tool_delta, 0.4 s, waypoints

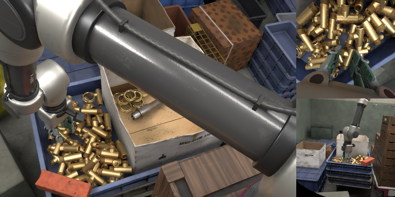R -181 854 447, -1 100 0, -61 -1 -79, 34. Camera 1320, 8 83 56, 100 -9 0

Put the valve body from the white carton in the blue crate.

R500500497500500500515
